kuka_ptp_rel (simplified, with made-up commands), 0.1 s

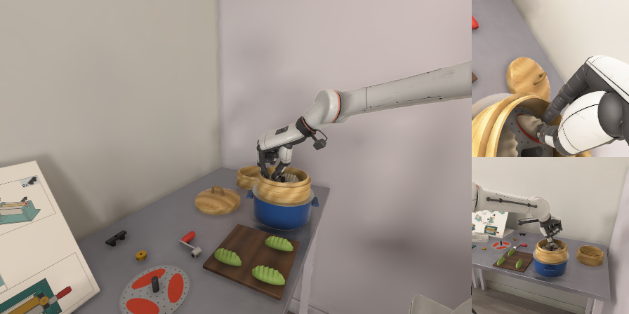R joints 8 -10 113 10 37 -60, 616 -39 155, 24 -23 -94, 90 42 12, 0, tips 21 53 177, 23 81 179, 9 62 97, -14 58 87, -31 57 78. Torso joints 363. Base. Camera 228 555 428, 65 -70 -29, -73 -68 0

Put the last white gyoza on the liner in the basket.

GRIP(0.6)
SET_thumb({thumb_x -0.2, thumb_y -1.2, thumb_z -0.1})
SET_index({index_x 0.1, index_y 1.2, index_z -0.2})
